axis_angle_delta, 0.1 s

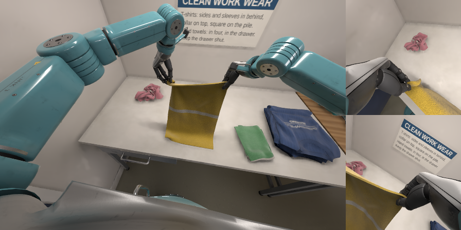R 566 -133 1168, 12 21 -97, 99 -1 12, 0, tips 15 37 125, 21 47 125, 4 48 126. L 567 118 1161, -12 -35 -93, -29 -88 37, 0, tips 16 -35 124, 22 -49 125, 5 -48 126. Base. Head 10 50. Camera 112 14 1466, 63 11 -77, 18 -98 0

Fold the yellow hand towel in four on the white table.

right position: 0.0 0.0 2.3; rotation: -0.79 0.34 -0.51 0.1; thumb: 0.5 3.8 -2.0; index: -0.4 -2.3 -1.2; middle: 0.0 -1.4 -0.8
left position: 0.0 0.0 2.3; rotation: 0.98 -0.07 -0.19 0.1; thumb: 0.5 -3.7 -1.9; index: -0.4 2.6 -1.4; middle: 0.0 1.3 -0.8
